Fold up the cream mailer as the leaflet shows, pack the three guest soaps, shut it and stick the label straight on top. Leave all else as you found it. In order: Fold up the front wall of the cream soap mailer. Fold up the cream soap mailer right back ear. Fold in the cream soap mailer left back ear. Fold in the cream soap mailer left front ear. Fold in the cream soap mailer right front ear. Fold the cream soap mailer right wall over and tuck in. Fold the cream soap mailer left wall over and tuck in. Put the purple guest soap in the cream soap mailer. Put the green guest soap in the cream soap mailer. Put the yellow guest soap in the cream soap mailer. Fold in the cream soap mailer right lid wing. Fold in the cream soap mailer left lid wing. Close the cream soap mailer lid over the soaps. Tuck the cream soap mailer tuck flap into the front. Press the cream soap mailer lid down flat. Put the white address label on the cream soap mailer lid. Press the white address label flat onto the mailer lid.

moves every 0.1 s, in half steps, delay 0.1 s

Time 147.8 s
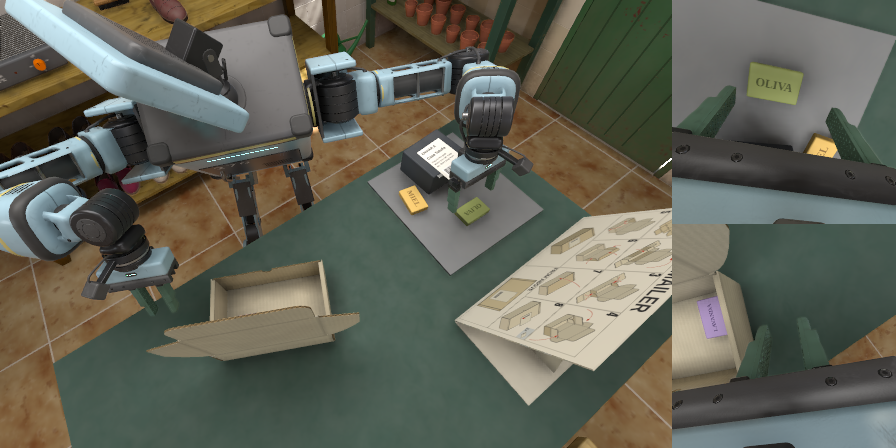C560 R405657297507591459401500485030e325611330 L568665362510598484415500447102e573640440

hold
hold
hold
hold
L507538493500498500500
L512572488
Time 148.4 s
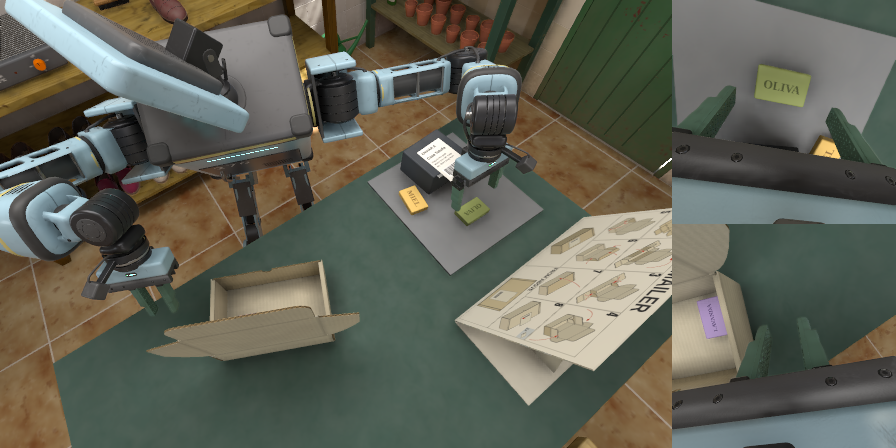C560 R405657297507591459401500485030e325611330 L569665362510598484415500447102e572641441

L511572490500498500500
L507552493
L503528495
hold
hold
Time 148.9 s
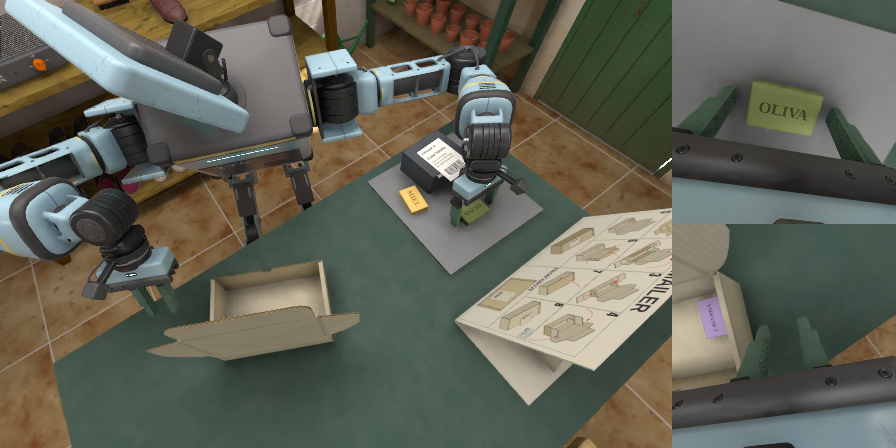C560 R405657297507591459401500485030e325611330 L571680360510598484416500446102e572642443

L500502498500500500497
hold
hold
L500502500500500500497
hold
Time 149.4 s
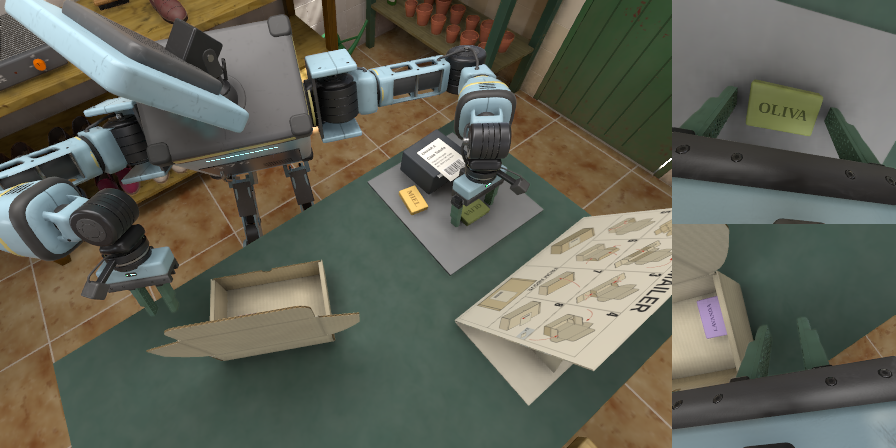C560 R405657297507591459401500485030e325611330 L571680360510598484416500446096e572642443

L500502500500500500497
hold
L500502500500500500497
hold
L500502500500500500497
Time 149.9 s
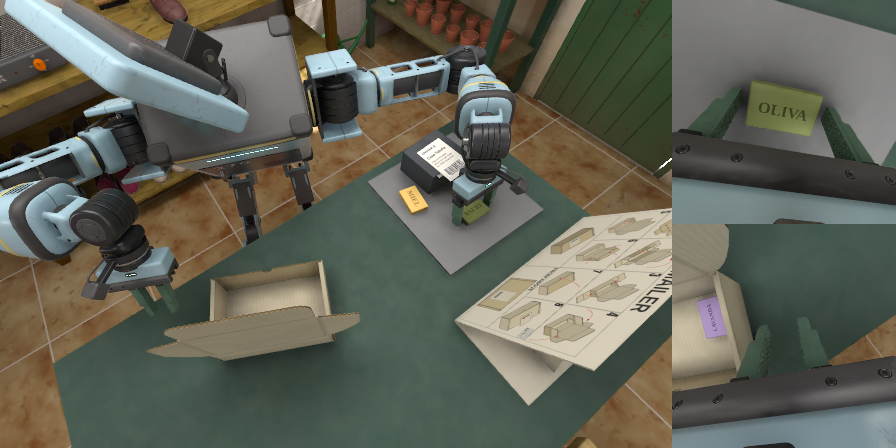C560 R405657297507591459401500485030e325611330 L571680360510598484416500446090e572642443

hold
L500502500500500500497
hold
L500502500500500500497
hold
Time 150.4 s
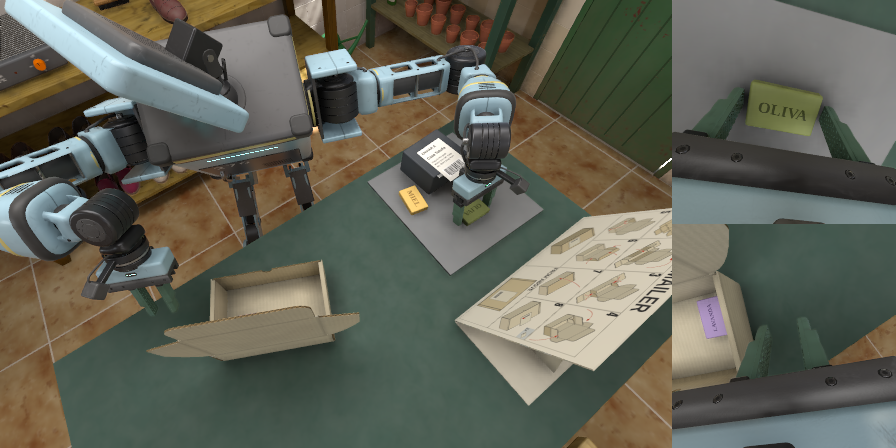C560 R405657297507591459401500485030e325611330 L571680360511598484416500446082e572642444

L500502500500500500497
hold
L500502500502500502497
hold
L500502500500500500497
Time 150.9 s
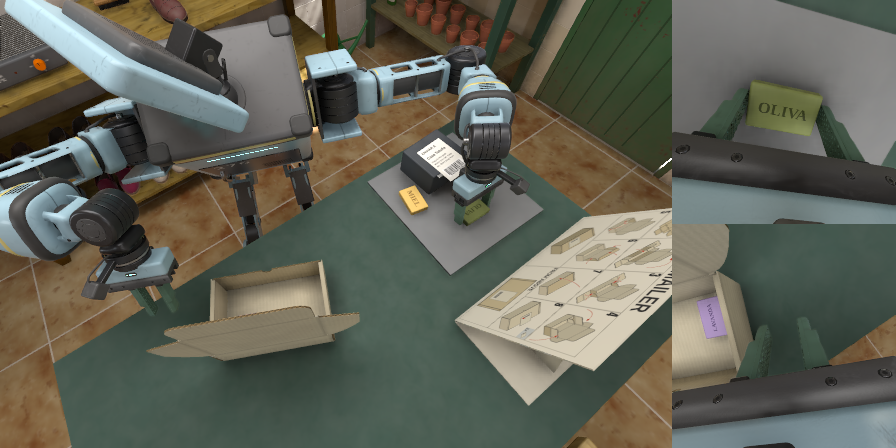C560 R405657297507591459401500485030e325611330 L571680360510598484416500446077e572642443

hold
L500502500500500500497
hold
L500502500500500500497
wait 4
L498486502
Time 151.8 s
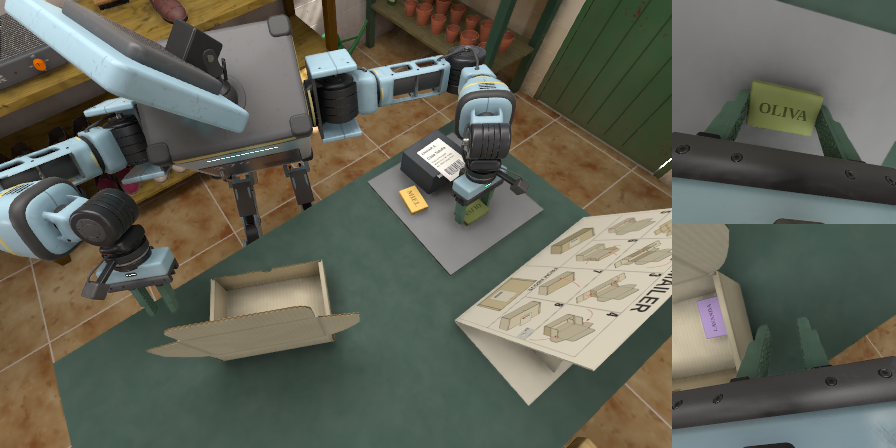C560 R405657297507591459401500485030e325611330 L571680360510598484416500446071e572642443

L495466505
L482440499500502500500
L466424489500504500500
L443442466498506500500
L426472446498508498500
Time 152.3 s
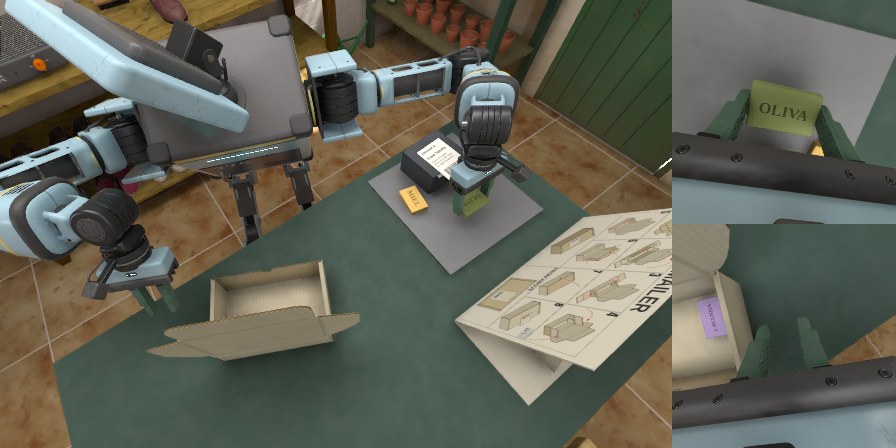C560 R405657297507591459401500485030e325611330 L563666357510598483414500448071e573639437

L416488435500510498500
L414490433500510500500
L414488433498510500500e498468411
L414488435496512501500e492466412
L413486437496512501500e486464413
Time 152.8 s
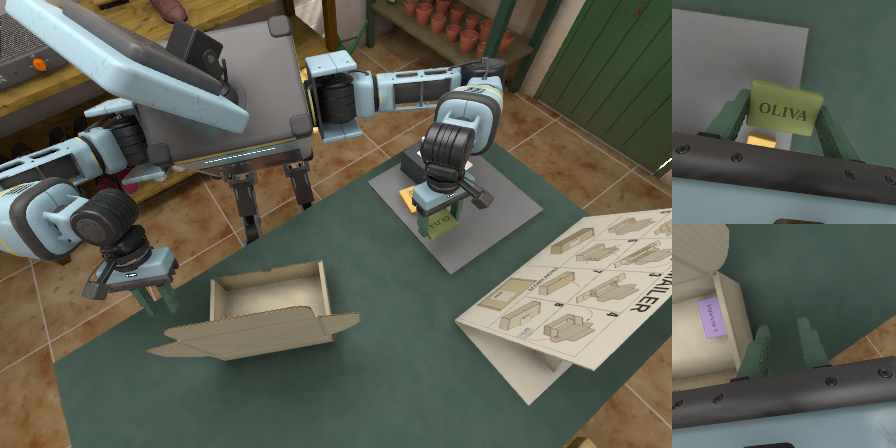C560 R405657297507591459401500485030e325611330 L540663339509598481410500457071e574630413

L413486441498510500500e479468408
L411486442498510500500e473472407
L411488442498510500500e467472410
L411488442498510500500
L411488442498512500500
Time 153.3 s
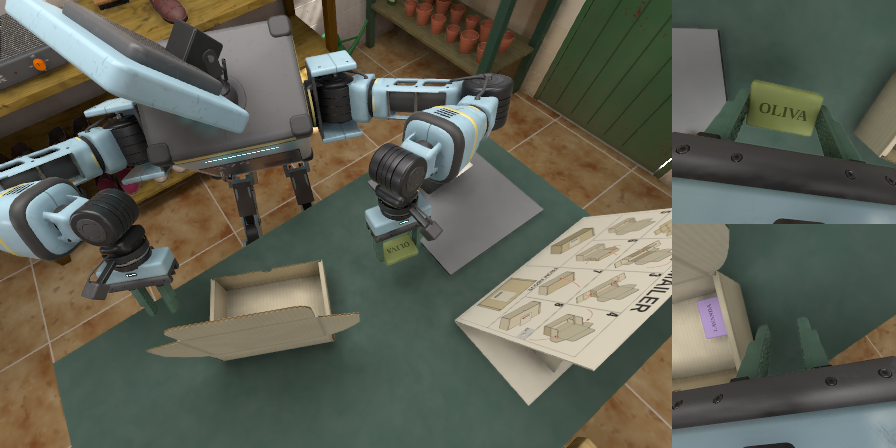C560 R405657297507591459401500485030e325611330 L518659324508597479406500465071e568624392

L409490444498512498500
L409490444498510498500e440474419
L407490444498510500500e437476426
L409488444498510500500e436482432
L409490444496510501500e428484433
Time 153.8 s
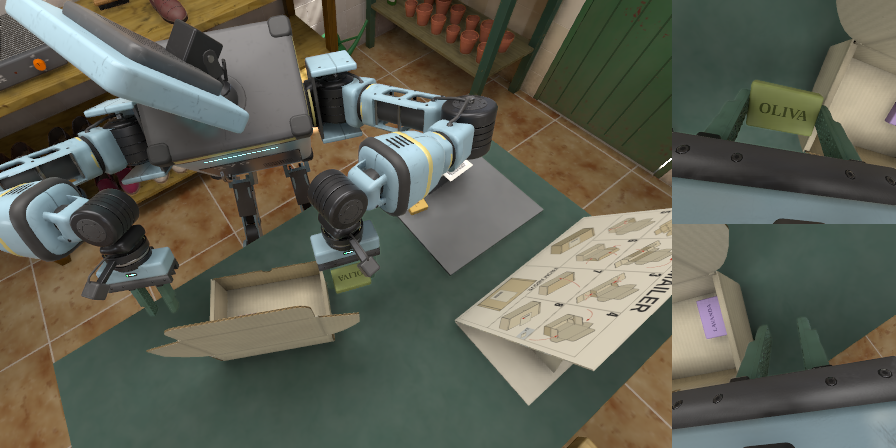C560 R405657297507591459401500485030e325611330 L493657309506597477403500474071e552617369

L409490444496510501500
L408492446498512500500
L414500449498510498500
L438538462498506498500
L469578480498504500500
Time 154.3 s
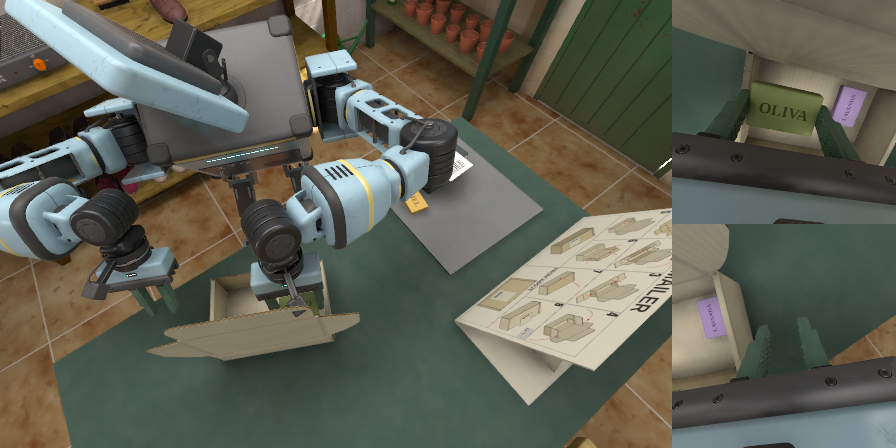C560 R405657297507591459401500485030e325611330 L469656295505597475401500483071e531614353

L491600491
L498600498e507542493
L500570502
L500536502
L500520500
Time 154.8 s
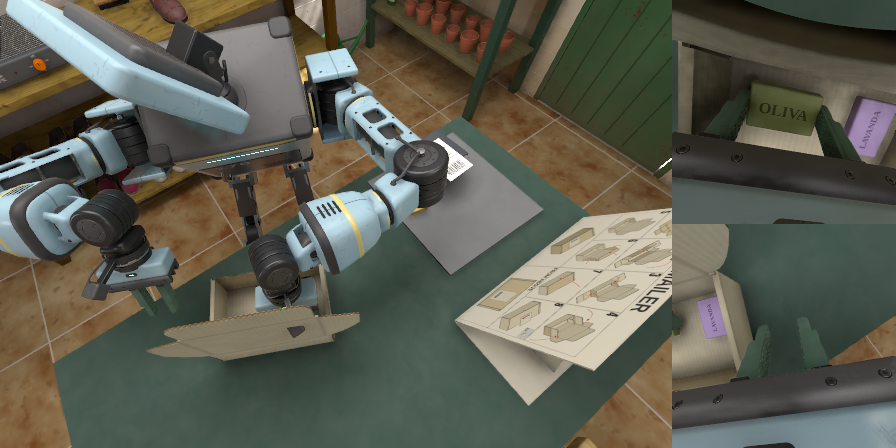C560 R405657297507591459401500485030e325611330 L467679293504597474401500485071e529625349

L502520500500500500511
L502512500
L500504500
hold
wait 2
L500496500
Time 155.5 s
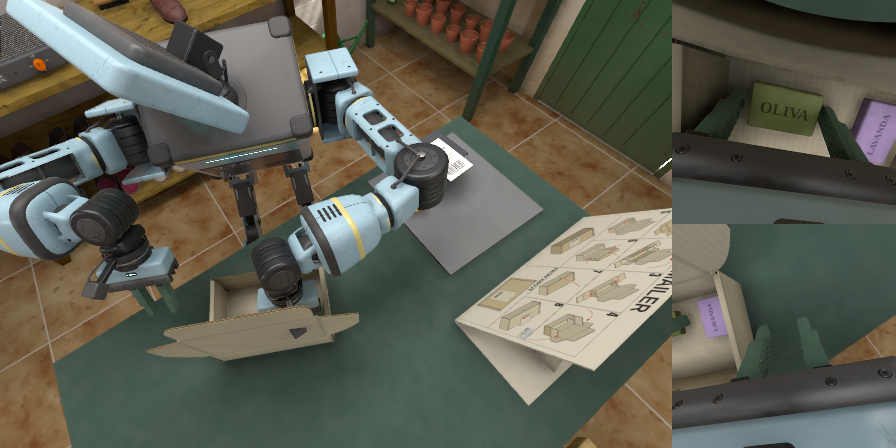C560 R405657297507591459401500485030e325611330 L467681293504596474401500485082e530626349

L500462500
L500420500
L500400500
L500406500
L500442500
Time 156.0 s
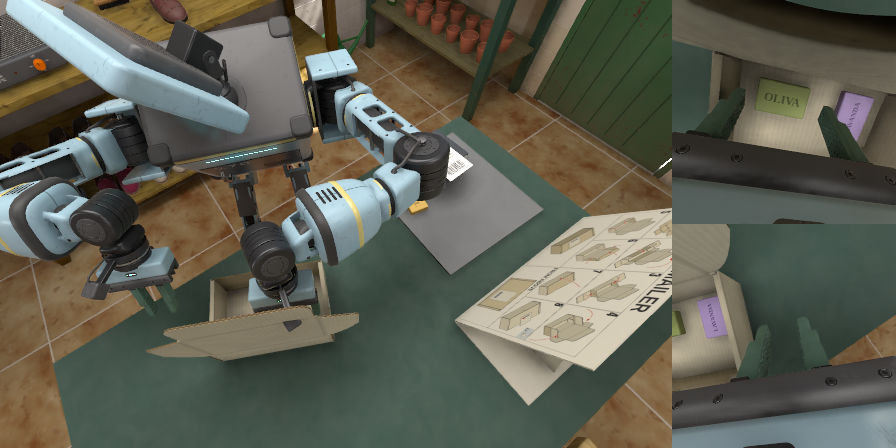C560 R405657297507591459401500485030e325611330 L467662293504597474401500485082e528618350

hold
hold
hold
L521494521500486500520
L542486543500470502500
L553484549500464502500
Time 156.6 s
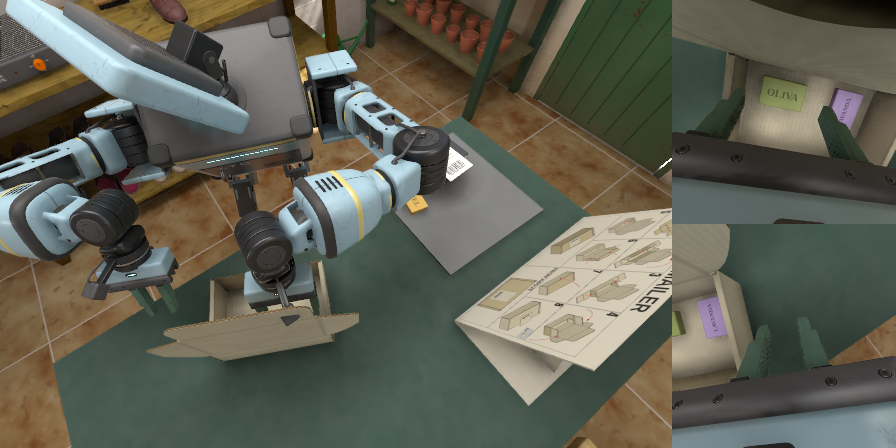C560 R405657297507591459401501485030e325611330 L469659295505597475402500481087e529616351

L552490551502462502500e541484533
L550496554502462502500
L548498554502464502500
L548500554502464502500
L548498556502464500500
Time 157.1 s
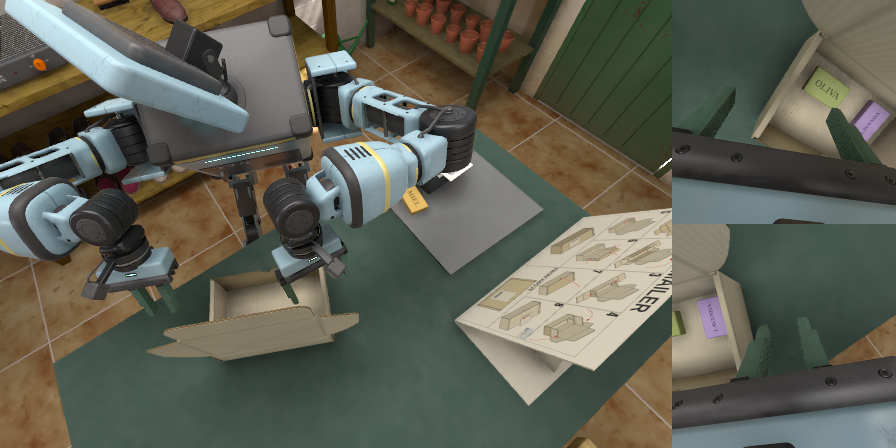C560 R405657297507591459401501485030e325611330 L482657309511597478414498448102e541613360

L548498556502464500500
L548500556502464502500
L548500554500464502500
L548500556502462500500e535494546
L548500556502462500500
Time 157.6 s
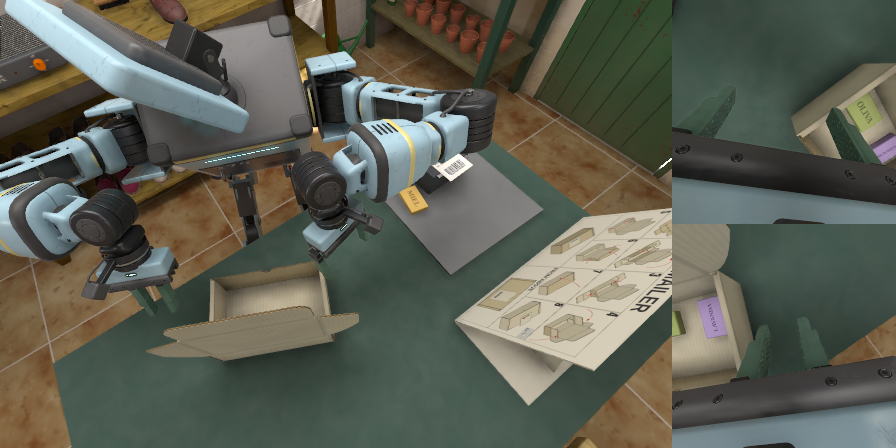C560 R405657297507591459401501485030e325611330 L496657324517597483437498423102e552614371

L546502554502464502500
L546504554502464502500
L546508554502464502500
L548510554500464502500
L546512556500464502500
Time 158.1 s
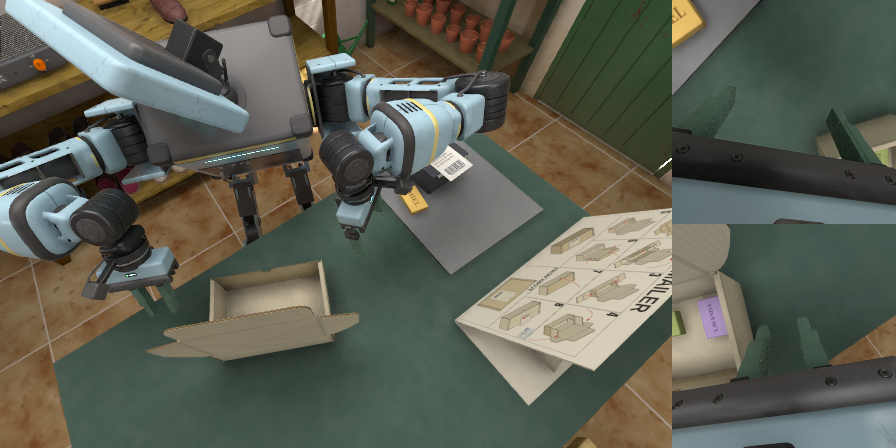C560 R405657297507591459401501485030e325611330 L508658339520598491467498406102e562615384

L546514556502464500500
L546514554502464500500e524516559
L546514554502464502500
L544514554502464502500
L544514554502464502500
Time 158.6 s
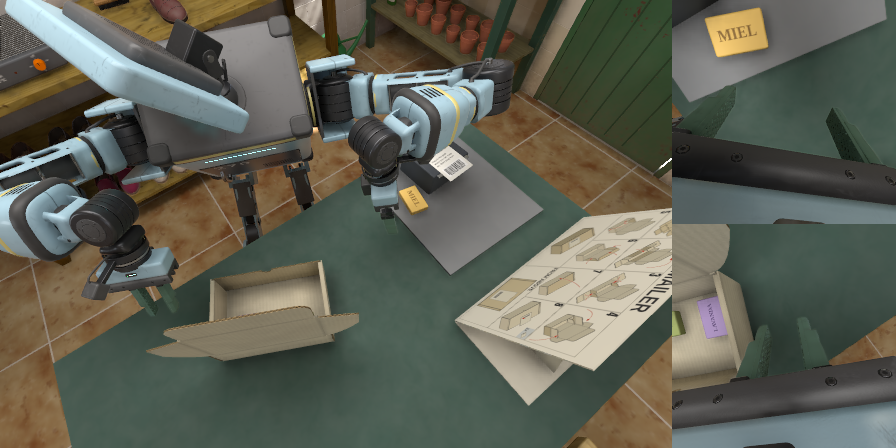C560 R405657297507591459401501485030e325611330 L521661354520598499501499400102e570621401

L546514552500464500500
L546514554500462500500
L541512551502466502500
L525508531502480502500
hold
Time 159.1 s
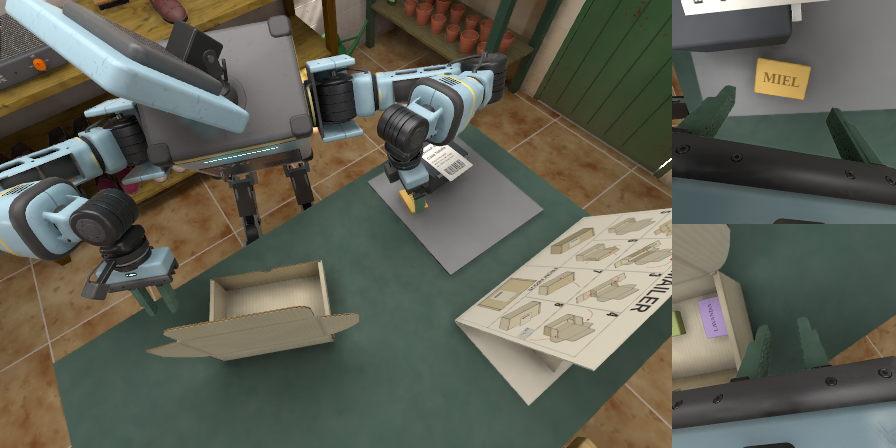C560 R405657297507591459401500485030e325611330 L534665369517598507536500407102e574631421

L500500500
hold
L502506500
L502538498
L503568495
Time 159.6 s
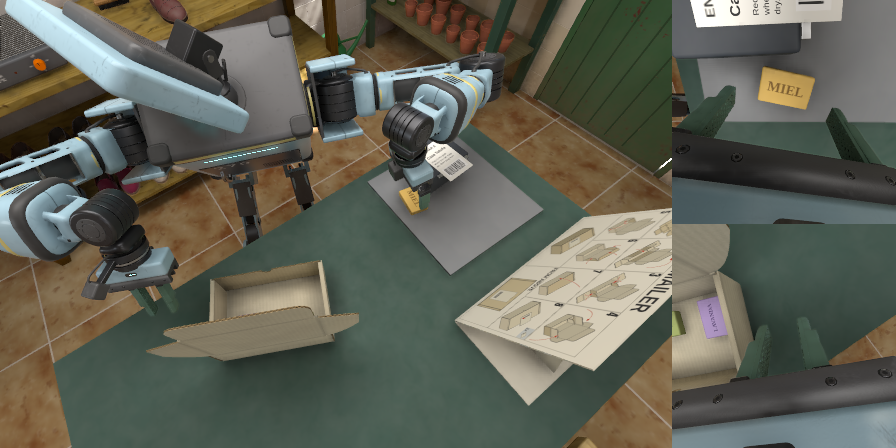C560 R405657297507591459401500485030e325611330 L534666370517598507537500407102e574631421

L506568497
L506550501
L504528501
hold
L500502500500500500497
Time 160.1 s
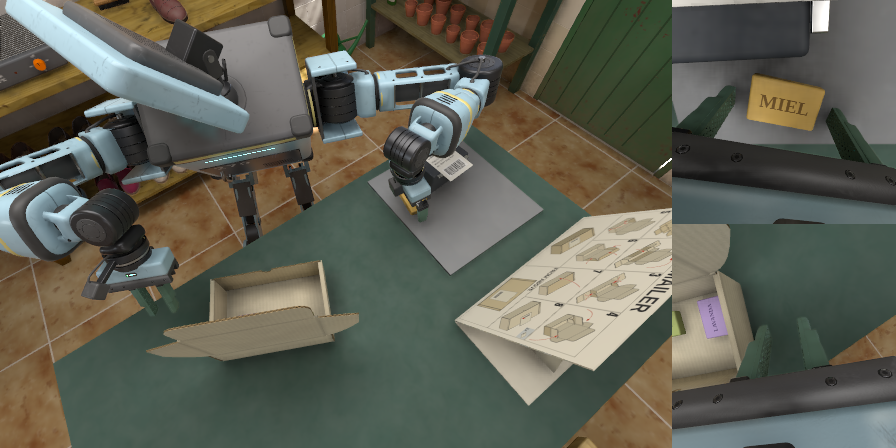C560 R405657297507591459401500485030e325611330 L535680369518598507537500407102e574636424

hold
hold
L500502500500500500497
hold
L500502500500500500497
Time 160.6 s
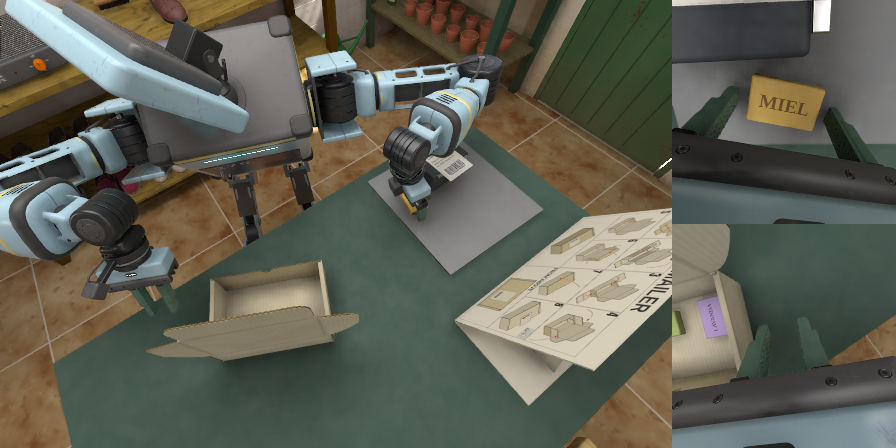C560 R405657297507591459401500485030e325611330 L535680369518598507537500407096e574636424

hold
L500502500500500500497
hold
L500502500500500500497
hold
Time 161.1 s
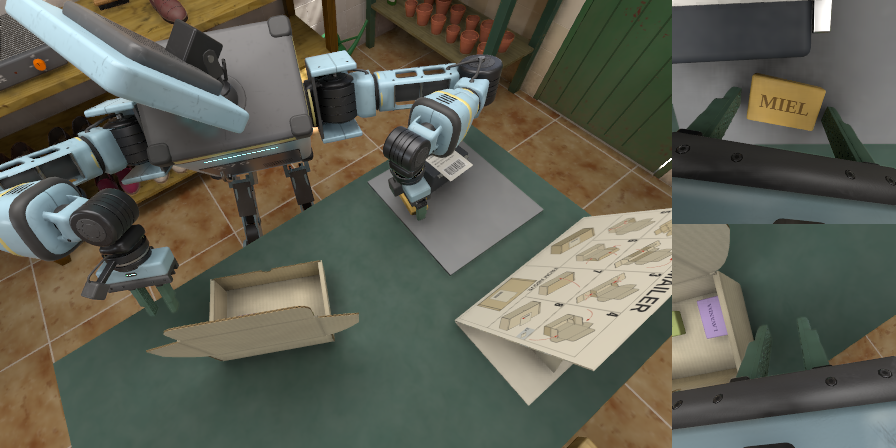C560 R405657297507591459401500485030e325611330 L535680369518598507537500407091e574636424

L502502500500500500497
hold
L502502500500498500497
hold
L500502500500500500497
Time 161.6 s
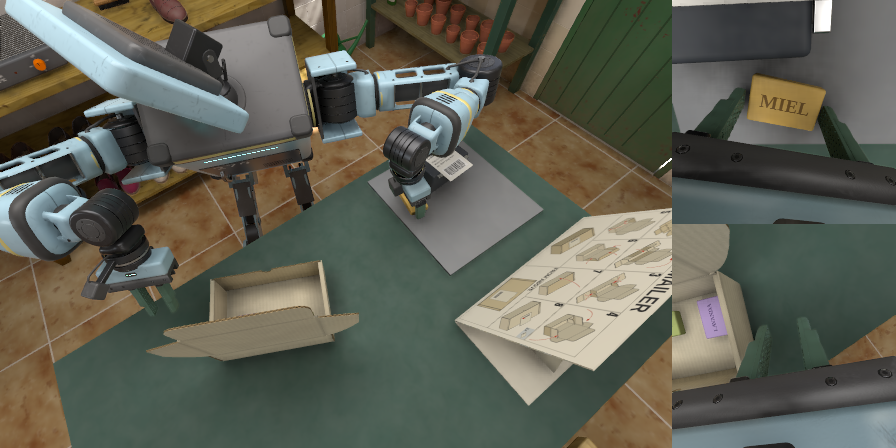C560 R405657297507591459401500485030e325611330 L535680369517598507537500407082e574636424

hold
L500502500500500500497
hold
L502502500500500500497
hold
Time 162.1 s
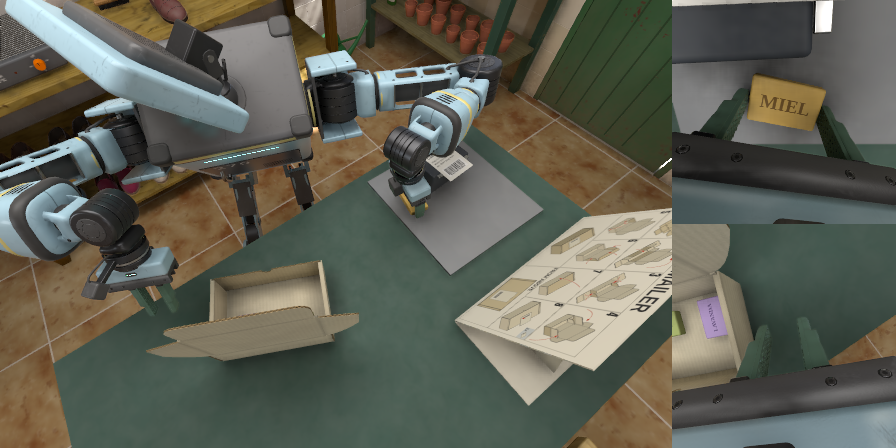C560 R405657297507591459401500485030e325611330 L535680369517598507537500407077e574636425

L502502500500500498497
hold
L500502500500500500497
hold
hold
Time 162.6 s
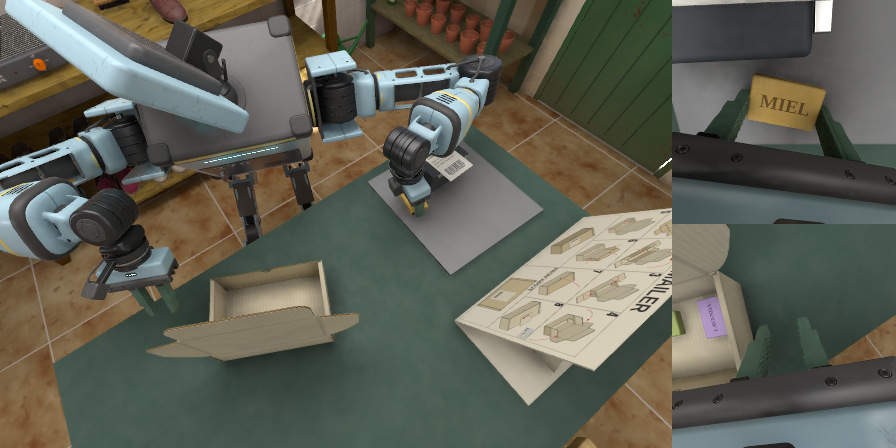C560 R405657297507591459401500485030e325611330 L535680369517598507537500407071e574636425

hold
hold
L498486498
L493466495
L480440487500506500500e498468468
L469426478500514500500
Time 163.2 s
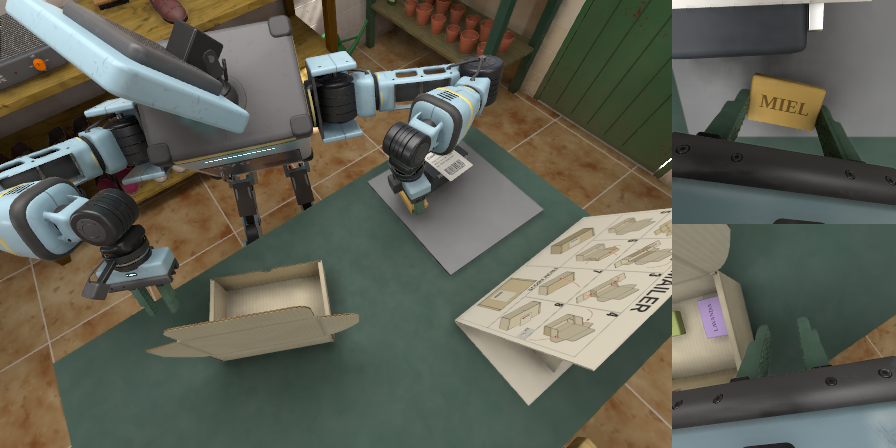C560 R405657297507591459401500485030e325611330 L534675369517598507536500407071e574635423

L459442467500526498500
L452470460502534500500
L450486459502536500500
L450488457500536500500
L450490457500538500500e479468438
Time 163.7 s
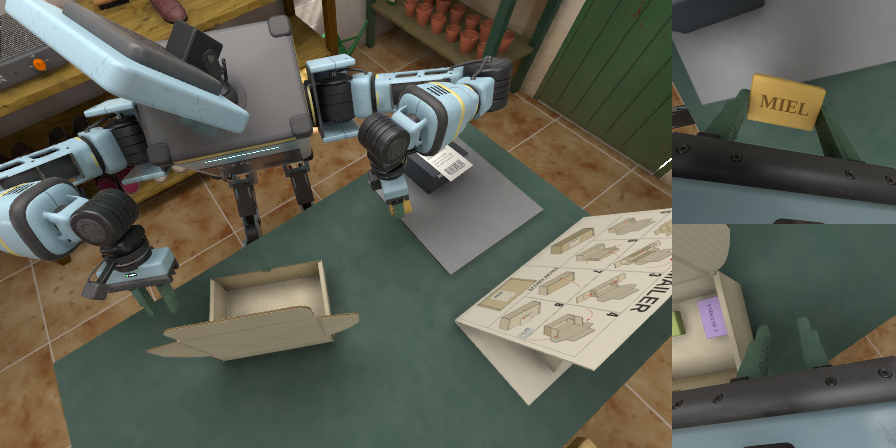C560 R405657297507591459401500485030e325611330 L522664359519598502510500400071e572624406

L450490457500538500500e476468441
L450488459500536500500
L450488459498536502500
L450488457498536502500
L450488457500538500500
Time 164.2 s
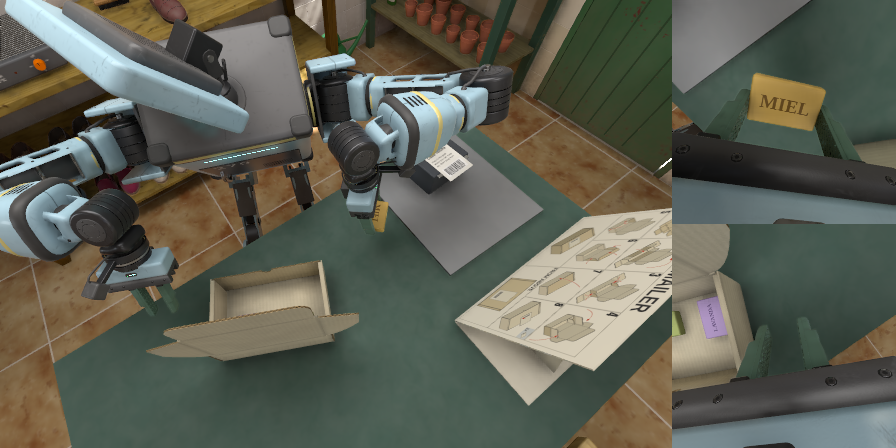C560 R405657297507591459401500485030e325611330 L508661347518598495475500403071e565617390

L450490457500538500500
L450490457500536500500e467482454
L450488459500536500500
L450488459500536500500
L448490459500536502500
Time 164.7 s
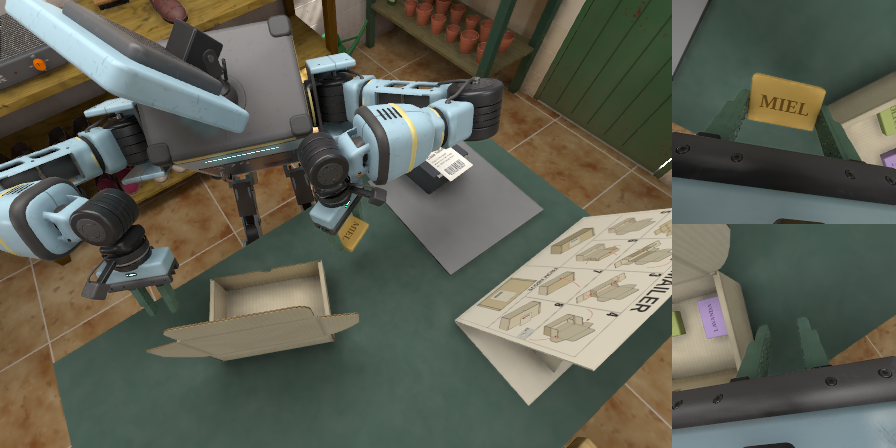C560 R405657297507591459401500485030e325611330 L494658336516598489443501418071e555612376

L448492457498538502500
L448492459498538500500
L448494459500536500500e461492463
L448494459500536500500
L448496459498536500500
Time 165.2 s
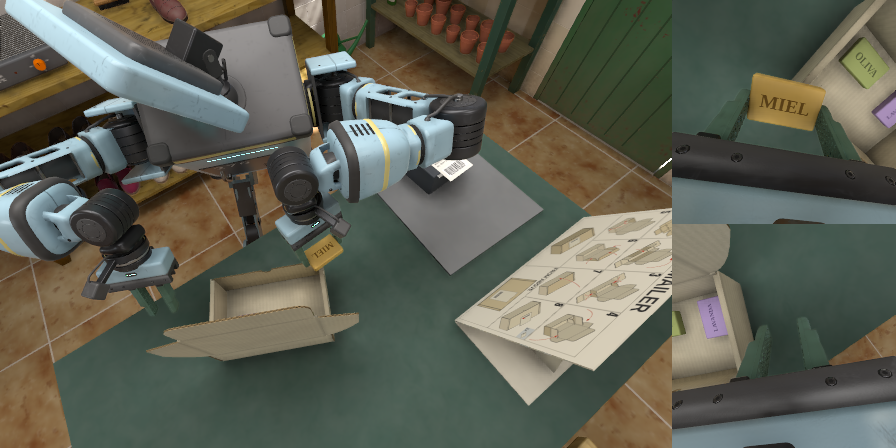C560 R405657297507591459401500485030e325611330 L480656324511598485418500442071e545611364

L448498459498538500500
L448498459500538500500
L446500457500536500500
L448510461500534502500
L462542471500526502500e475520477
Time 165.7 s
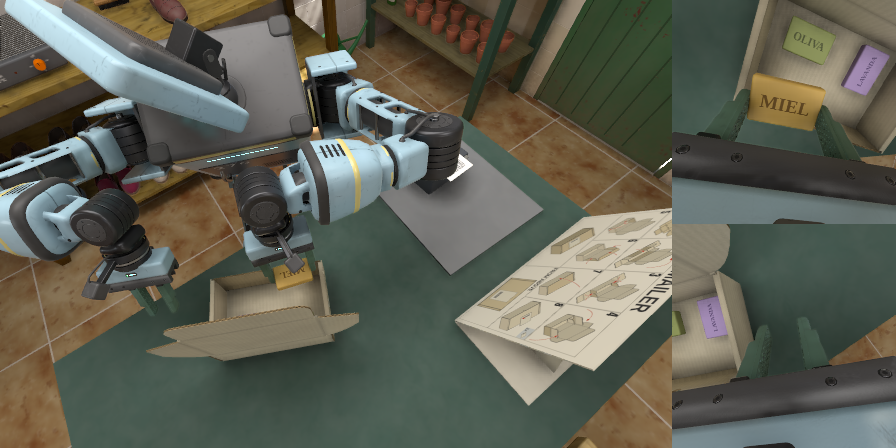C560 R405657297507591459401500485030e325611330 L464656312504598482403500477071e531613353

L477576481498516500500
L489598491498508500500
L496598499
L500570502
L502536502500500500500
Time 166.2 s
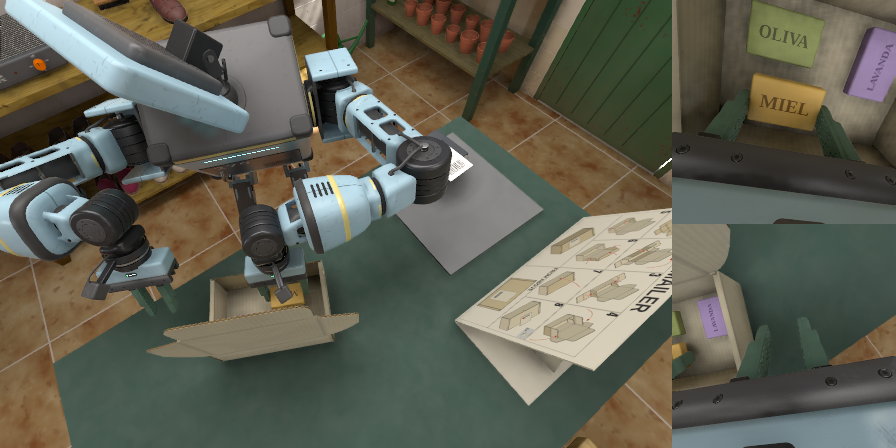C560 R405657297507591459401500485030e325611330 L461678309503598481401500484071e530624349

L500518500
L500514500500500500511
L500508500
hold
hold
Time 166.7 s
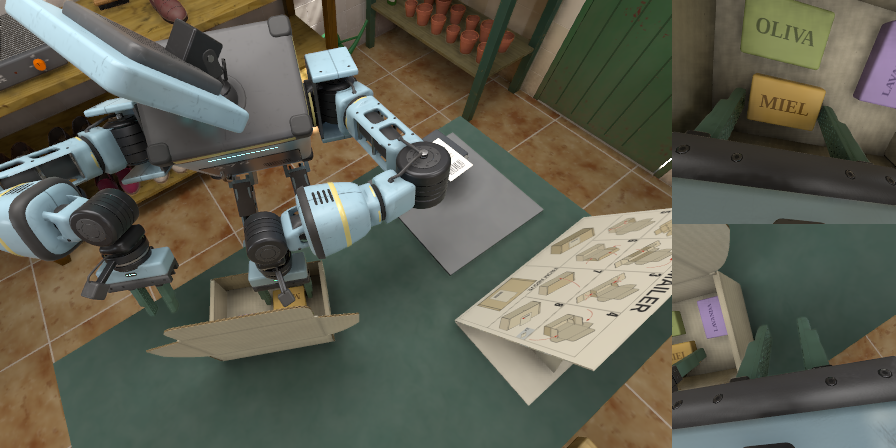C560 R405657297507591459401500485030e325611330 L461681309503598481401500485082e530626349

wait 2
L500496500
L500460500
L500420500
L500400500e493446511
L500406500e491448511
L500440500e491468505
